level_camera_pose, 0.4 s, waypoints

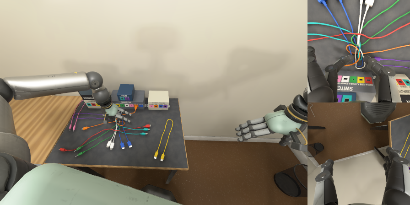R 414 423 195, 0 100 0, -97 0 26, 126, tips 0 -75 145, 23 74 147, 0 74 147, -23 74 147. L -249 618 414, 0 100 8, -100 0 3, 23, tips 0 21 145, 23 -101 130, 0 -20 147, -23 -102 129. Base. Camera 699, 0 75 67, 100 0 0
R603606299500600500403500526126t500500500i500500500m500500500r500500500 L438654353500600508400500503023t500500500i500500500m500500500r500500500 B500500500

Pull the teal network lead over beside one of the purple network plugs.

R604606299 L438655354500600508400500503024t500501500i500499499
